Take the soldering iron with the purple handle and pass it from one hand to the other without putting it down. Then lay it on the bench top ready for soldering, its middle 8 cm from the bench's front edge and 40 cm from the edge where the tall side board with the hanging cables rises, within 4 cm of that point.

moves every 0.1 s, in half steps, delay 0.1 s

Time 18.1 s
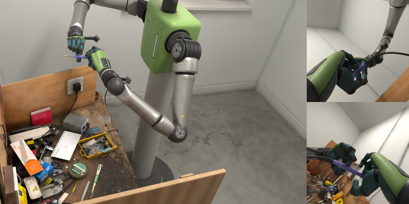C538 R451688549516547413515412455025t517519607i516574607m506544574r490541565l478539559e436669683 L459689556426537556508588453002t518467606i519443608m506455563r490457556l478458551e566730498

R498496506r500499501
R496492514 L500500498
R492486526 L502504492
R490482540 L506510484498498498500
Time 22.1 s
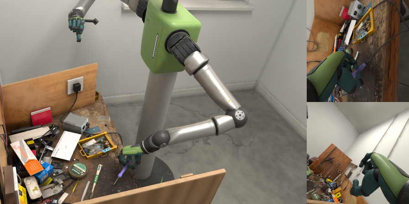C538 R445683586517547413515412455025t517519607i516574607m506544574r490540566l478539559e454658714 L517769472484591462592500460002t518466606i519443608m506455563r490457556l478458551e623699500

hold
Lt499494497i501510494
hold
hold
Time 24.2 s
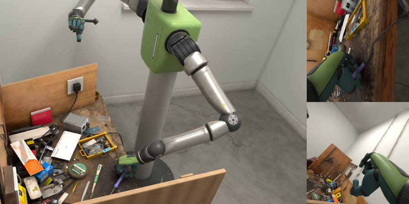C538 R445683586517547413515412455025t517519607i516574607m506544574r490540566l478539559e454658714 L515782469483591462591500460002t518466606i518443608m506455563r490457556l478458551e617704498

hold
Li502509495
Lt500497499i501505498
L500502500t500501500i500501500
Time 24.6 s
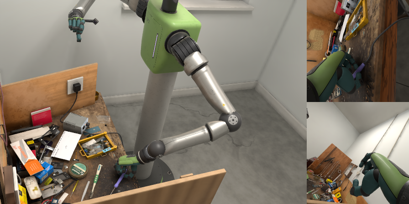C538 R445683586517547413515412455025t517519607i516574607m506544574r490540566l478539559e454658714 L515782469483591463591500460002t518466606i518444608m506455563r490457556l478458551e617704498

L500500500i500499500
L500498500t500502500i500498500
Lt500502500i500497500
L500496500t500504501i499496500
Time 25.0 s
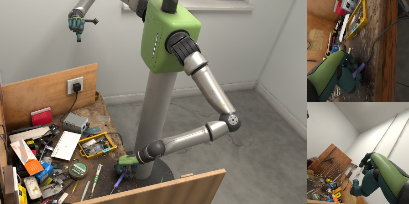C538 R445683586517547413515412455025t517519607i516574607m506544574r490540566l478539559e454658714 L515781469484591463591500460004t518468607i519442608m506455563r490457556l478458551e618704498

L502490502t499508500i498490499m500501505r500502503l500501501
L504478504t499510500i498487499m500500506r500502506l501502505
L506460508t499507500m500500506r500501505l501501504e516476498
L510444512t499503499m500500506r500500503l501501506
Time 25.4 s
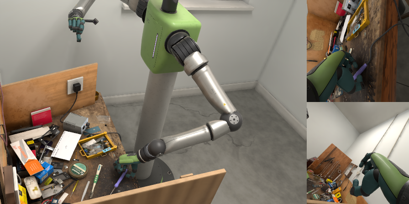C538 R445683586517547413515412455025t517519607i516574607m506544574r490540566l478539559e454658714 L515779470484591463592500460016t517476607i517433607m506456567r490459559l478459552e619703498

L518432520m500501505r500500502
L526422530m500501504r500500502l500501504
L530418534r500500502l500500502e544496552
L532416534m500500501r500500502e538524574
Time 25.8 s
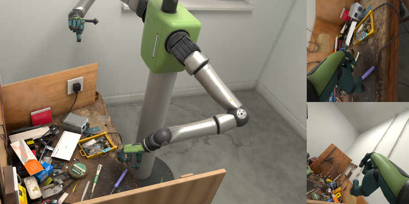C538 R445683586517547413515412455025t517519607i516574607m506544574r490540566l478539559e454658714 L518767473483591462591500460022t516479606i517427607m506456573r490459562l479461558e626697501

L530420534r500500502e528538578
L526430530e516536568
L518454518r500500502e506528544
L510476510r500501501e500518524
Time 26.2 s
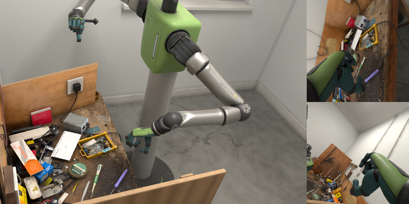C538 R445683586517547413515412455025t517519607i516574607m506544574r490540566l478539559e454658714 L525747481483591462592500460022t516479606i517427607m506457574r490459565l478461559e632703517

L502490504e498510510
L500498500
hold
hold
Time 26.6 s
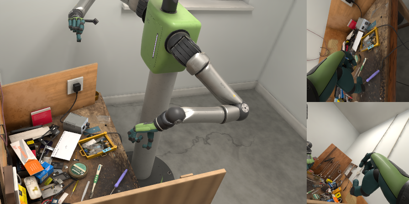C538 R445683586517547413515412455025t517519607i516574607m506544574r490540566l478539559e454658714 L526744483483591462591500460022t516479606i517427607m506457574r490460566l478461559e632706520

hold
hold
hold
hold
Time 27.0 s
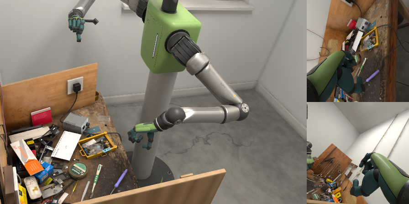C538 R445683586517547413515412455025t517519607i516574607m506544574r490540566l478539559e454658714 L526744483484591463591500460022t516479606i517427607m506457574r490460566l478461559e632706520

hold
hold
hold
hold
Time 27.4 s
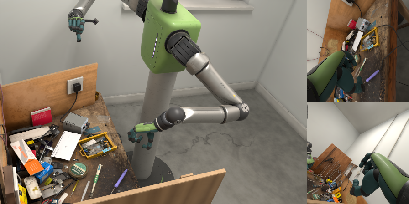C538 R445683586517547413515412455025t517519607i516574607m506544574r490540566l478539559e454658714 L526744483484591463591500460022t516479606i517427607m506457574r490460566l478461559e632706520

hold
hold
hold
hold
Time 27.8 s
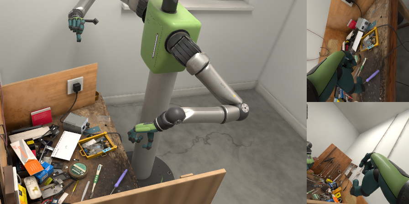C538 R445683586517547413515412455025t517519607i516574607m506544574r490540566l478539559e454658714 L526744483484591463591500460022t516479606i517427607m506457574r490460566l478461559e632706520

hold
hold
hold
